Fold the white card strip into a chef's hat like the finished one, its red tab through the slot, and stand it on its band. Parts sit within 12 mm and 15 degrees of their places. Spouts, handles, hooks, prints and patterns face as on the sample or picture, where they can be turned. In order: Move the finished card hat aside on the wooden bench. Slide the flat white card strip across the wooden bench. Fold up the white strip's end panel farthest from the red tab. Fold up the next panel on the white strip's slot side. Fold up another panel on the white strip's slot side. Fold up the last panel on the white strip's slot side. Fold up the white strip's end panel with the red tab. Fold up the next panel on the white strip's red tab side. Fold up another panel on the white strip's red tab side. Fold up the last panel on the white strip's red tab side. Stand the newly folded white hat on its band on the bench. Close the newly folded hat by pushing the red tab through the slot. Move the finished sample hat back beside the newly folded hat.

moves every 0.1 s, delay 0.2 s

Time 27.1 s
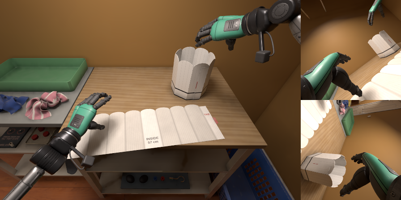C542 R554555384511567573402494520096t515488623i521606624m504606625r487607622l472605602e603556279 L456601347530558575478581446096t516513623i521394624m504394625r487393622l472396602e401595221 E500536

R464505460512485501500
R463505460511485503500
R464505461509486506500
R463506462508486508500
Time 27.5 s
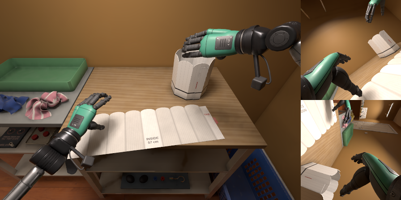C542 R539556367496553585400494499096t515488623i521606624m504606625r487607622l472605602e609562268 L456601347530559575478581446096t516513623i521394624m504394625r487393622l472396602e401595221 E500536

R463506463507487511500
R463507465505489514500
R466507469503491517500
R469506473501493518500
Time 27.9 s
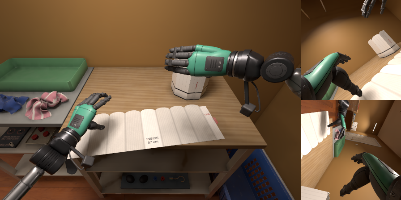C542 R523558351474541587404482480096t515488623i521606624m504606625r487607622l472605602e612567259 L456601347530559575478581446096t516513623i521394624m504394625r487393622l472396602e400594221 E500536

R473506478500496519500
R476506482498498519500
R480506485497499519500
R483506488496500518500
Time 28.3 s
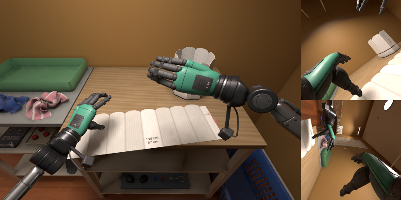C542 R510560340457530585414457472096t515488623i521606624m504606625r487607622l472605602e610576252 L456601347530559575478581446096t516513623i521394624m504394625r487393622l472396602e400594221 E500536

R485507490495502518500
R486507492494504518500
R488508495493505517500
R491508497493506516500e479521484
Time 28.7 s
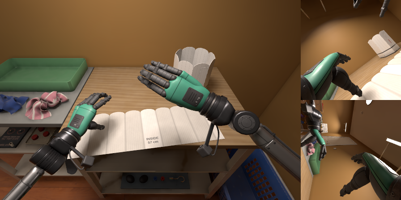C542 R503562336452524584428434477096t515488623i521606624m504606625r487607622l472605602e603587246 L456601347530559575478581446096t516513623i521394624m504394625r487393622l472396602e400594221 E500536

R493509498492507516500e479519483
R495510499492508515500e478517483
R497511501492509514500e480514485
R499511503491510514500e486509490
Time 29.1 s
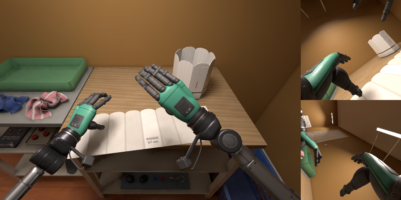C542 R500566335454522586445417492096t515488623i521606624m504606625r487607622l472605602e594596239 L456601347530559575478581446096t516513623i521394624m504394625r487393622l472396602e400594221 E500536

R501513505490511513500e492505496
R503515507490511511500
R504517509489512510500
R504520512489512509500
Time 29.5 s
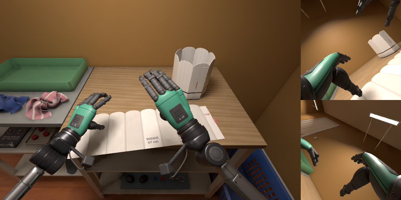C542 R501571337463526589463408511096t515488623i521606624m504606625r487607622l472605602e588600235 L456601347530559575478581446096t516513623i521394624m504394625r487393622l472396602e400594221 E500536

R503524515488513508500
R503528518488513506500
R503530521487513505500
R503532523487513504500
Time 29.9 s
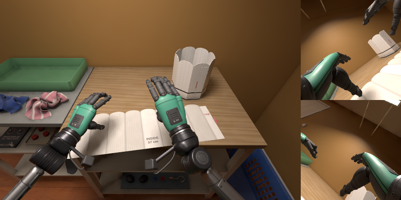C542 R503581342475538589479408533096t515488623i521606624m504606625r487607622l472605602e582603234 L456601347530559575478581446096t516513623i521394624m504394625r487393622l472396602e400594221 E500536

R503534525486513502500
R503533524487512501500
R502526519489510500500e477503509
R501517513492507500500
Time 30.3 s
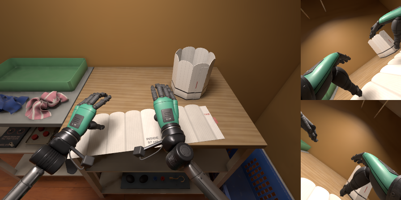C542 R504596352488554583491416553096t515488623i521606624m504606625r487607622l472605602e572606238 L456601347530559575478581446096t516513623i521394624m504394625r487393622l472396602e400594221 E500536

R500508506
hold
hold
R500509494 L498509498
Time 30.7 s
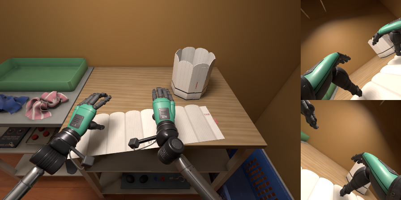C542 R505603357495562579496421561096t515488623i521606624m504606625r487607622l472605602e565607241 L456601347530559575478581446096t516513623i521394624m504394625r487393622l472396602e401595221 E500536

R500519489 L496518496
R499525491 L496525496
R499525496 L499525498
R500522499 L500522500
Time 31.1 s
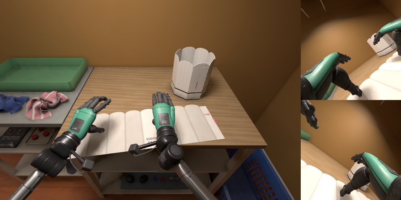C542 R505607355495562579496421561096t515488623i521606624m504607625r487607622l472605602e565607238 L455605346530559575478581446096t516513623i521394624m504394625r487393622l472396602e402595220 E500536

R501516500 L500516500
R501512500 L500510500
R501512502t501496499 L500507501
Rt501492498 L500507503
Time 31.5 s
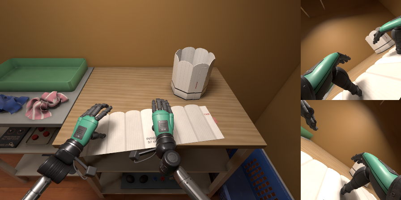C542 R504615354494561579496421561096t514493624i521606624m504607625r487607622l472605602e564608237 L455614346531558575478581446096t515511623i521394624m504394625r487393622l472396602e407598219 E500536

R501510504t502490497 L500506503t500503499
R501509499t502488496 L499505502t500504499
R500508493t503486496 L498504500t500506498
R499506484t503482495 L497503497
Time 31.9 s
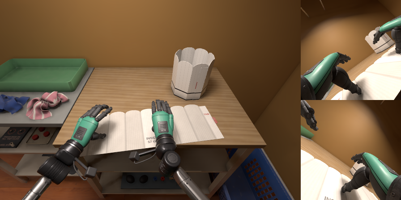C542 R504615353494562578496422562095t513497625i521606624m504607625r487607622l472605602e564608237 L455614346530559575478581445096t515508624i521394624m504394625r487393622l472396602e406598219 E500536

R497504477t503478494 L496502494t500509497
R497504476t503476492 L496501493t499511496
R498504481t503474491 L497501494t499512496
R499505490t503473490 Lt499511496
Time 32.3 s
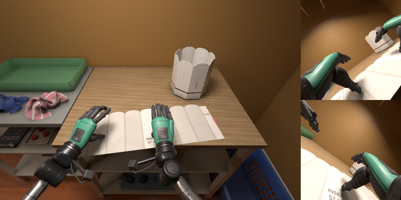C542 R504615346495561579496421561093t515499626i521606624m504607625r487607622l472605602e566608231 L454614343531559575478581446096t516507625i521394624m504394625r487393622l472396602e406597216 E500536

Rt503473489 Lt499512496
Rt502473488
Rt502472488 Lt500512495
Rt502472487 L499503500t500512495
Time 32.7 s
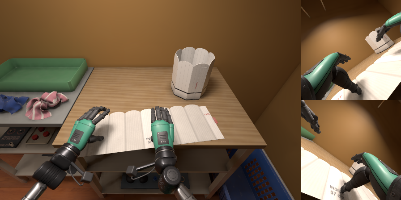C542 R504615343495561579496421561096t515494625i521606624m504607625r487607622l472605602e566608228 L453614342531558575478581446096t515509624i521394624m504394625r487393622l472396602e406597215 E500536

Rt502472487 Lt500513495
R500509499
Rt502471486
Lt499513495
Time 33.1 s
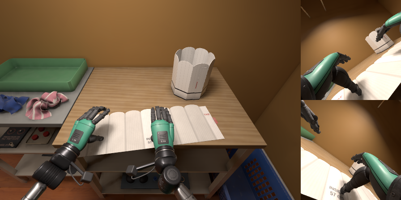C542 R504614343495561579496421561096t515492624i521606624m504607625r487607622l472605602e566608228 L453614342531558575478581446096t515511623i521394624m504394625r487393622l472396602e406597215 E500536

hold
Rt502470485
Rt502469485
hold
Rt502469484
hold
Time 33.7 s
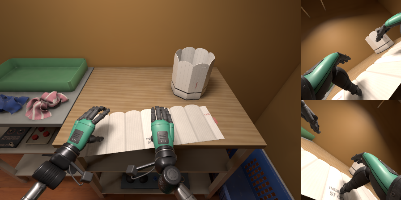C542 R504614343495561579497421561096t516492624i521606624m504607625r487607622l472605602e566608228 L453614342531558575478581446096t515512623i521394624m504394625r487393622l472396602e406597215 E500536

Rt502469484
Lt500512495
hold
Rt500471485
R500506500t501472485 L499499501
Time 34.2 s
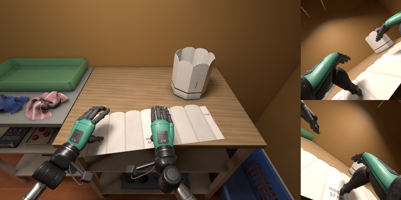C542 R504614343494561579497421561096t516489623i521606624m504607625r487607622l472605602e566608228 L453614342531558575478581446096t515511623i521394624m504394625r487393622l472396602e406597215 E500536

R500495500 L499487501
R501486510 L501481504
R504483532t501483490 L505483511t500498501
R506488540t498505503 L506495513t500491504
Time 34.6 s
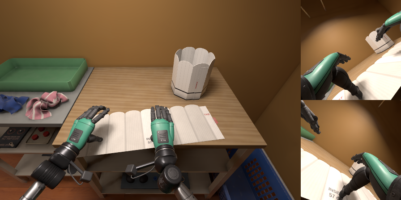C542 R504612342495562578496421562096t516479619i521606624m504607625r487607622l472605602e566608228 L453612342530559575478581445096t515520620i521394624m504394625r487393622l472396602e404596215 E500536

R504504525t498514507 L504510509t500491504
R501515507t498515507 L501518502t500494502
R500516499t499511504e502500500 L500516499t500497501
R500512498t500506502e504499502 L500512498
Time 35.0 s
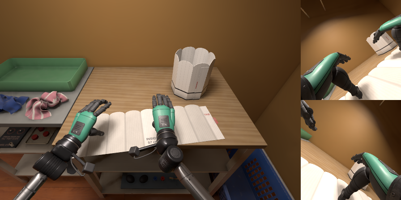C542 R505610354495562578496421562096t516476618i521606624m504607625r487607622l472605602e564607236 L455610346530559575478581445096t515515622i521394624m504394625r487393622l472396602e404597218 E500536

R500509500 L500509500
R500507501 L500507501
hold
R500505500 L500506502t501504499
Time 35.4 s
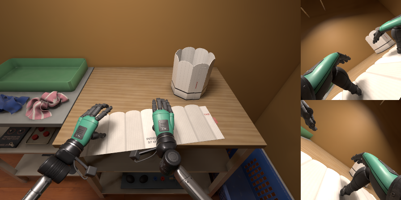C542 R505614354494561579496421561096t515489623i521606624m504607625r487607622l472605602e565607238 L455614346530558575478581446096t515510624i521394624m504394625r487393622l472396602e407598219 E500536

R500505495t501496499 L499505500t501505498
R499504488t501494498 L497505497t501506498
R497502479t502491497 L496503494t501508497
R497501475t501489496 L496502492t501511496
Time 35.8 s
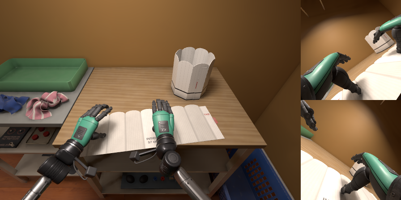C542 R505615353495562578496421562096t514494624i521606624m504607625r487607622l472605602e566607236 L455614346530559575478581445096t515507625i521394624m504394625r487393622l472396602e406598218 E500536

R497500478t501488496 L497501492t500512496
R498500485t503490497 L498502495t500512496
Rt502492498 Lt500511496
Rt504494498 L499503500t500512496
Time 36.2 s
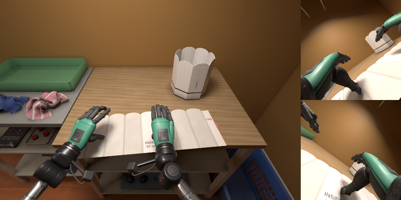C542 R504614344495561579496421561096t515492623i521606624m504607625r487607622l472605602e567608230 L453614343531558575478581446096t516509624i521394624m504394625r487393622l472396602e406597215 E500536

Rt501495499
Rt501497499 Lt499512495
Rt501498499 Lt499512495
Rt500498499 Lt499513495
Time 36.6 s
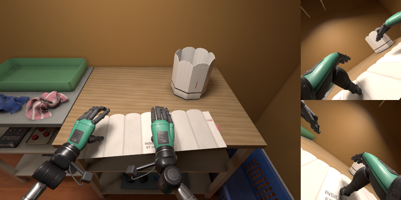C542 R504614342495561579496421561096t517490623i521606624m504607625r487607622l472605602e567607228 L453614342531558575478581446096t516510624i521394624m504394625r487393622l472396602e406597215 E500536

Rt500499500
Rt500500501 Lt499513495
Rt500501501
Rt500502500 Lt499513495
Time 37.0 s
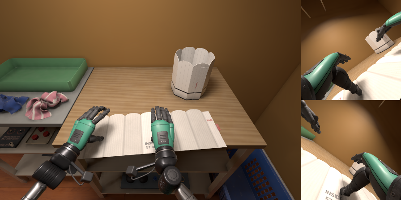C542 R504614342495561579496421561096t517491623i521606624m504607625r487607622l472605602e567607229 L453614342531558575478581446096t515511623i521394624m504394625r487393622l472396602e406597215 E500536

Rt500502500
Rt499500500 Lt499513494
Lt499513494
Lt499514494
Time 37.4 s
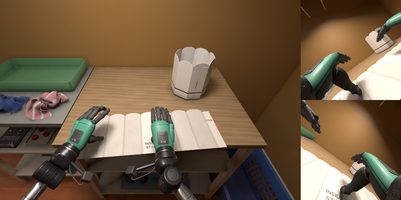C542 R504615342495562579496421561096t517494623i521606624m504607625r487607622l472605602e567607228 L453614342531558575478581446096t516511623i521394624m504394625r487393622l472396602e406597215 E500536

hold
hold
Rt499498499
hold
Lt498513494
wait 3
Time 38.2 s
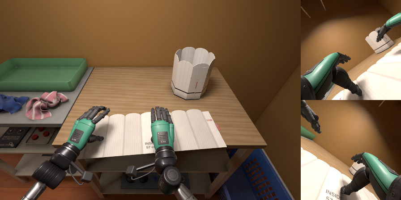C542 R504615342495561579496421561096t516493623i521606624m504607625r487607622l472605602e567607228 L453614342531558575479581446096t515512623i521394624m504394625r487393622l472396602e406597215 E500536

Lt498514494
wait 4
Lt498513494
hold
hold
Lt498513494
hold
Lt498512494
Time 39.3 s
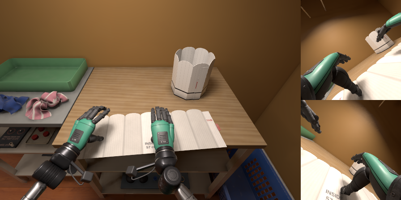C542 R504615342495561579496421561096t516493623i521606624m504607625r487607622l472605602e567607228 L453614342531558575479581446096t515512623i521394624m504394625r487393622l472396602e406597215 E500536

Lt498512495
Lt498512495
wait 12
Rt500499500
hold
hold
hold
hold
hold
hold
hold
hold
hold
Rt500499500
hold
hold
Rt500499499
hold
hold
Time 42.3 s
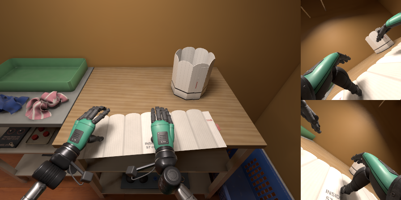C542 R504615342495561579496421561096t516493624i521606624m504607625r487607622l472605602e567607228 L453614342531558575479581446096t515512623i521394624m504394625r487393622l472396602e406597215 E500536

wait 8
Rt500496500
Rt499495500
hold
R499496500t499494499
R499485500 L499503500
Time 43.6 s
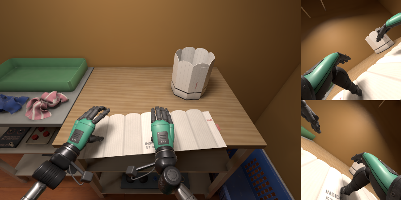C542 R504614342495561579496421561096t516492624i521606624m504607625r487607622l472605602e567607228 L453614342531558575479581446096t515512623i521394624m504394625r487393622l472396602e406597215 E500536

R502479507 L499502500
R506482521t501500500
R507494526t500501500
R504509516 Lt499509495
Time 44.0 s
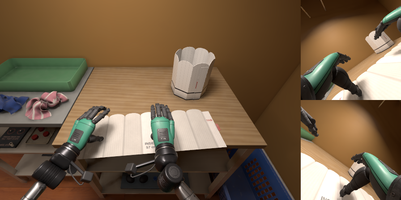C542 R504610343495562579496421561096t515487623i521606624m504607625r487607622l472605602e567607229 L453613342531559575479581446096t515513623i521394624m504394625r487393622l472396602e406597215 E500536

R501517504
R500517500 Lt499509496
R499512500 Lt499509496
R500508500
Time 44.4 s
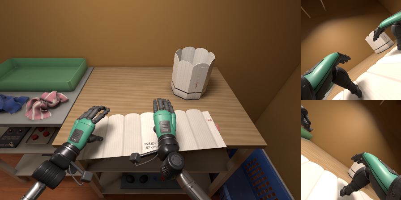C542 R506611350495561579496421561096t515488623i521606624m504607625r487607622l472605602e567607233 L453613342531559575478581446096t515514622i521394624m504394625r487393622l472396602e405597214 E500536

R501506500 L500503500t499508496
R505505499 L503503500
R508504499t501497499 L506503500
R512503498t500495499 L510503500
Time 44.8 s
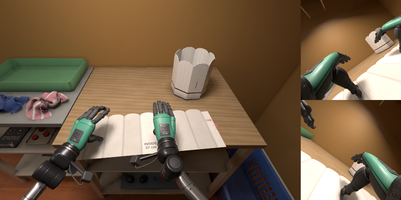C542 R506614350494561579496421561096t514490623i521606624m504607625r487607622l472605602e567607233 L453613342531558575478581446096t514515622i521394624m504394625r487393622l472396602e406597215 E500536

R513503497t498493498 L512503500t503507498
R512503496t497492497 L511504500t506506498
R508503495t496491496 L508504500t507505498
R504503495t495490496 Lt508505498
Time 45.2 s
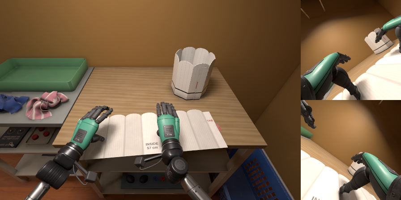C542 R510614348494561579496421561096t519493625i521606624m504607625r487607622l472605602e570607231 L457613342530559575478581446096t509516621i521394624m504394625r487393622l472396602e407598215 E500536

R500503495t495490496 L500504500t508505498
R496503496t496490496 L495504500t507505498
R492504496t497490496 L491504500
R489504495t499489496 L488504501
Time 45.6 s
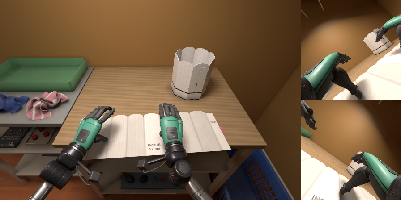C542 R511614346494561579497421561096t515491624i521606624m504607625r487607622l472605602e572607229 L458613342530559575478581446096t515516621i521394624m504394625r487393622l472396602e408598215 E500536

R487503494t502488496 L487503501t501506498
R488503495t505487496 L488503500t498506498
R491504497t507488496 L491503500t496505498
Rt510488496 Lt493505497
